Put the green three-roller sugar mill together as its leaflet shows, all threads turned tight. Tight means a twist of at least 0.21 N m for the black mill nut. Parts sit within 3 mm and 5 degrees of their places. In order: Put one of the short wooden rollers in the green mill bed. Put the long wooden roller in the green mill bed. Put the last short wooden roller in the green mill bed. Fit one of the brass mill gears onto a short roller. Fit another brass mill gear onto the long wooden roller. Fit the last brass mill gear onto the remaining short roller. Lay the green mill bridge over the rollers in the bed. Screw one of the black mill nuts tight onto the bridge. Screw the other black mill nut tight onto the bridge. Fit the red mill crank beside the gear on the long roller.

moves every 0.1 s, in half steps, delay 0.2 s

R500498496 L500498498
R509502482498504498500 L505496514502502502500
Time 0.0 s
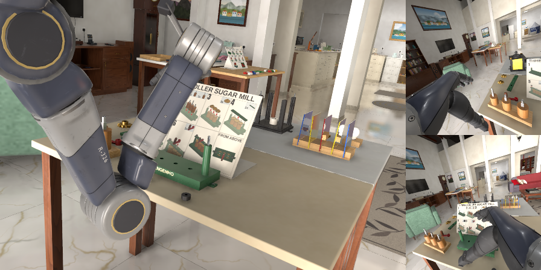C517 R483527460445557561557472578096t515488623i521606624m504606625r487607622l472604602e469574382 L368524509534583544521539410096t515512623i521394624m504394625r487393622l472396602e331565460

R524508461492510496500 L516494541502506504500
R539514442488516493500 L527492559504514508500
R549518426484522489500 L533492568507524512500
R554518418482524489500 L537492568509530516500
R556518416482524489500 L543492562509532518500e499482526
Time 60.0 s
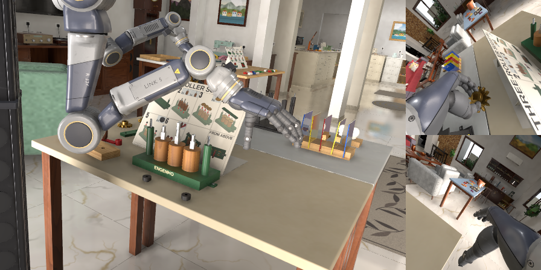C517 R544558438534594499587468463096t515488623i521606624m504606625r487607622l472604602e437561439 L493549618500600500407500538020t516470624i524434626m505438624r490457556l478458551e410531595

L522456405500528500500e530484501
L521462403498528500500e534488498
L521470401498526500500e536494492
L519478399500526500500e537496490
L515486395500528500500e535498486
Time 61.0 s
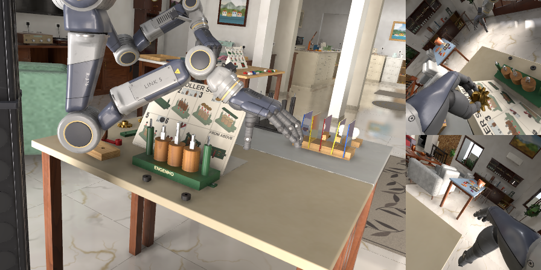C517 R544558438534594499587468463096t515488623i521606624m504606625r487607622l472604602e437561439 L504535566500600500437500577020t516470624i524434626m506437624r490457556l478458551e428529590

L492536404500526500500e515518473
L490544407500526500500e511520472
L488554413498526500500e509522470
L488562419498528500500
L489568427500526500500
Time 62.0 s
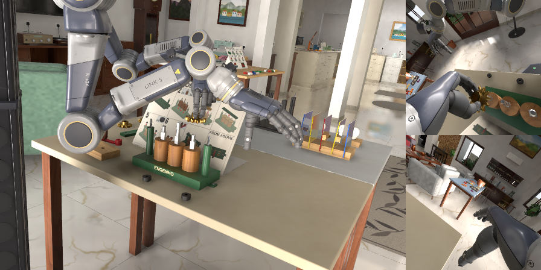C517 R544558437534594499587468463096t515488623i521606624m504606625r487607622l472604602e437561439 L501565519500600500480500598020t515470624i524434626m506437625r490457556l478458551e434540573

L498520498
hold
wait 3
L496496502t503476491i497517494m500509496
hold
hold
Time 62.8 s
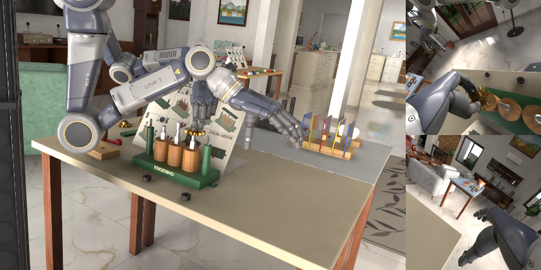C517 R544558437534594499587468463096t515488623i521606624m504606625r487607622l472604602e437561439 L502574516500600500482500598020t515470624i524434626m506437625r490457556l478458551e433543570

hold
L496498500500498500500
L492500500498496500500
L492502500
L494506500
L496508500
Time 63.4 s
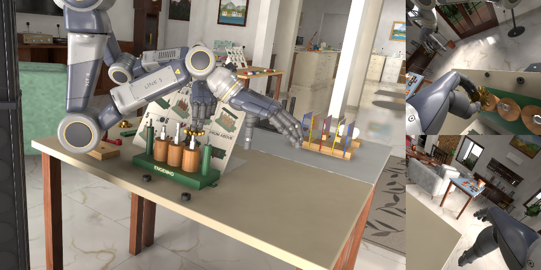C517 R544558437534594499587468463096t515488623i521606624m504606625r487607622l472604602e437561439 L501574516500600500481500598020t516470624i524434625m506437625r490457556l478458551e431544570

L498508500
L498510500
L498510500
L498508500
L498508500
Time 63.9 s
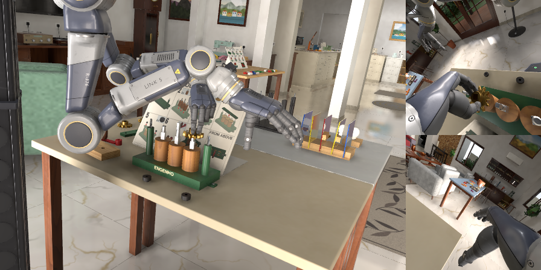C517 R544558437534594499587468463096t515488623i521606624m504606625r487607622l472604602e437561439 L500577516500600499480500598020t515470624i524434625m506437624r490457556l478458551e430545570

L498508500
L498508500
L498508500
L498506500
L498506500
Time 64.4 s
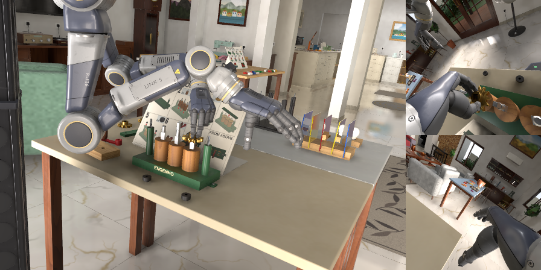C517 R544558437534594499587468463096t515488623i521606624m504606625r487607622l472604602e437561439 L500580516500600499480500598020t516470624i524434625m506437624r490457556l478458551e429546569

L496508500500502500500e502498504
L496508500e502496504
L498508500500502500500
L498510500
L498510500500502500500
